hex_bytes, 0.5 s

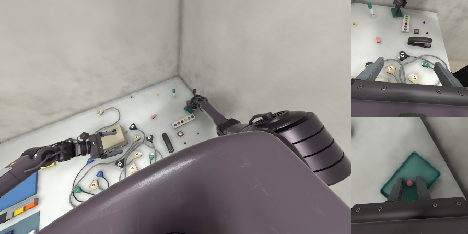R 139 819 588, -3 90 43, 100 0 9, 28. L -316 617 202, 72 58 38, 48 -2 -88, 110. Base. Camera 839, 0 86 50, 100 0 0

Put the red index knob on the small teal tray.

826805795800800800A1F800800800800800800000800800800
